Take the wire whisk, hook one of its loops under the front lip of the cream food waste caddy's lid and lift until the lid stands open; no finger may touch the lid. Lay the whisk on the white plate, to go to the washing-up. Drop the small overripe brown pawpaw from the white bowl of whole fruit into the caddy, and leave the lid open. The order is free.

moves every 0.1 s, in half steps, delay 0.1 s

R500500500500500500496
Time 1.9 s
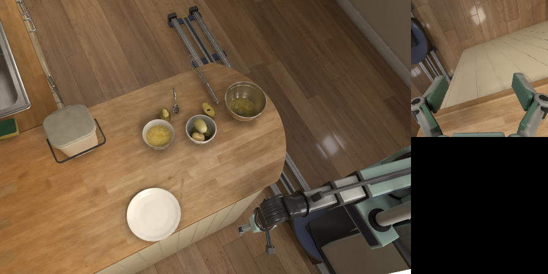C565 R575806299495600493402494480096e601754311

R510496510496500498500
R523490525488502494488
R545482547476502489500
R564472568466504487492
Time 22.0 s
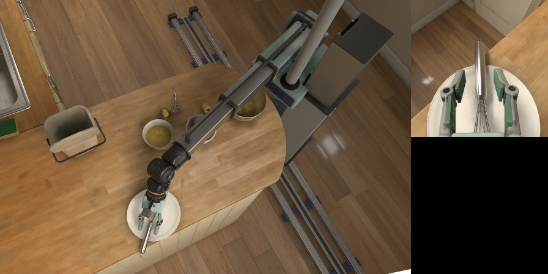C565 R482808301483570431403500524045e507771358

R549430609500498500503
R559454630
R564470640498500502500
R566476642498500502500
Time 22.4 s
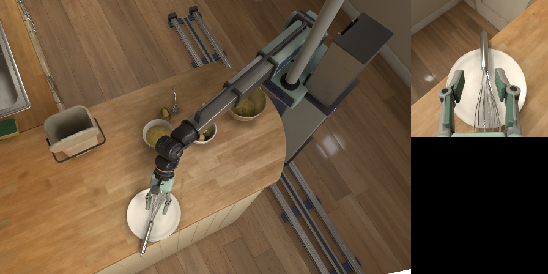C565 R489796318484570431403500523049e514760373

R566480642498500502504
R566484644
R566488644500500502500
R568490644
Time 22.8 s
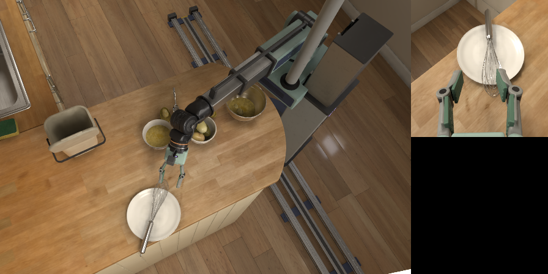C565 R500793341483569430403499523053e526757396

R566496644500502502503
R566502644
R566506644500504500500
R566512644
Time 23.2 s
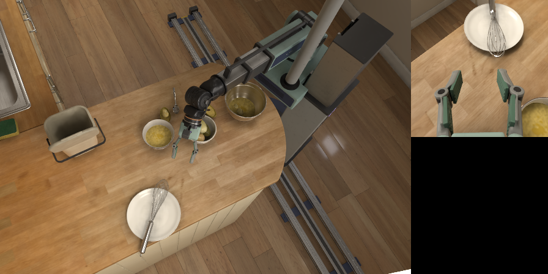C565 R511793364481569430403498524056e538757418

R566518642502504498503
R562526636502504498500
R561532628502506496500
R549532607
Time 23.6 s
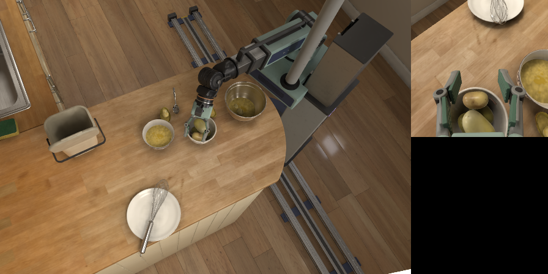C565 R521795387480569431404499526059e550760439

R540526583502504496500
R523516551
hold
R504504508502500500500
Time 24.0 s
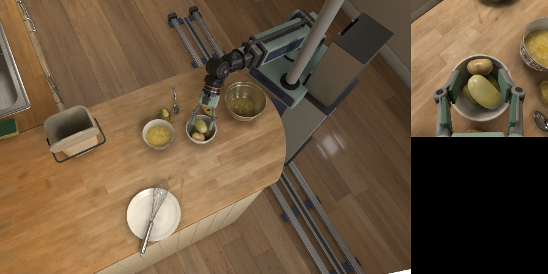C565 R527799400480570432404500528059e558763453

hold
hold
hold
R498516496
R496532490
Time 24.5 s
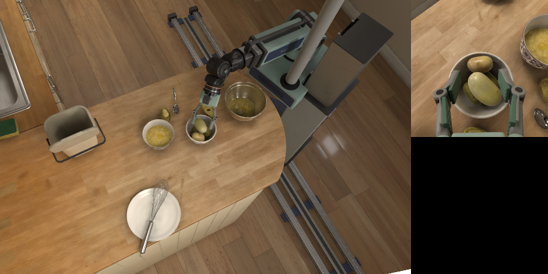C565 R527800400480571432404500528059e559764453

R494546482
R493548478
R493542478
R493534478
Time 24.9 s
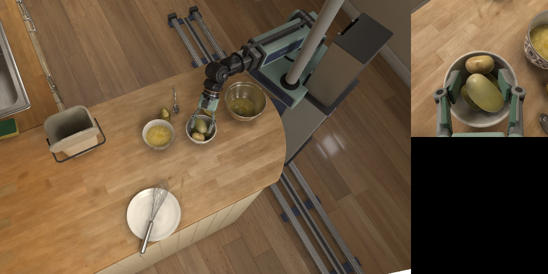C565 R526805398480571432404500528059e558768452

R495528478
R495524478
hold
R498508492
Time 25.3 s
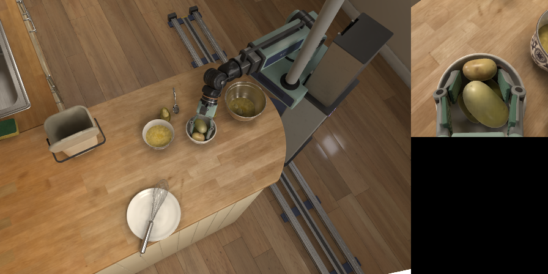C565 R525811394480571432404500528059e556772448

hold
R500504498500502500490
R498502498500502500490
R498502498500500500488
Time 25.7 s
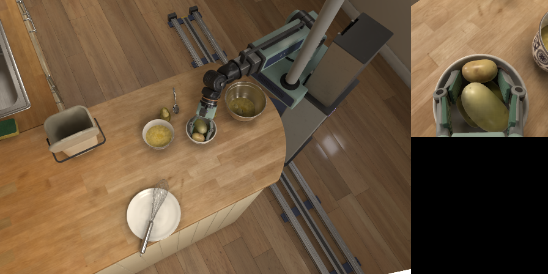C565 R525811394480571432404500528059e556773448

hold
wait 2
R498502496
hold
R500498498
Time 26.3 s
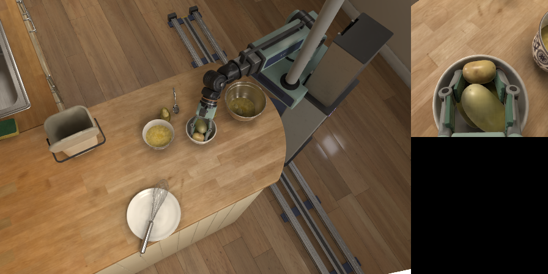C565 R525812393480570432404500528048e556773447

R502484502
R502464508
R504442512
R506424516
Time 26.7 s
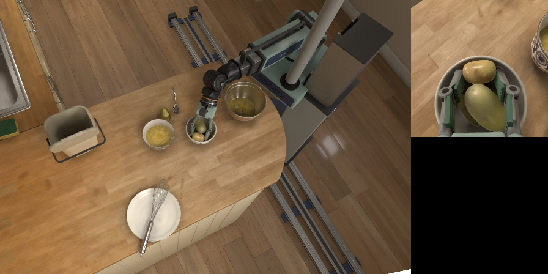C565 R525810394480571432404500528048e556772448

R506422516
R504430514
R502452510
hold
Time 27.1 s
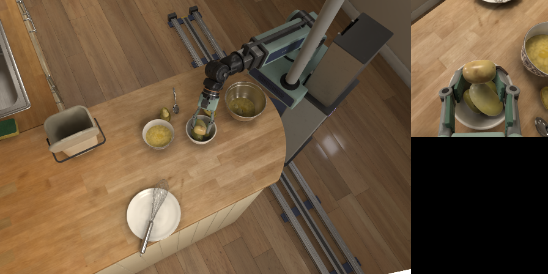C565 R526798396480571432404500528048e557762450

hold
hold
hold
R476492497500502500500
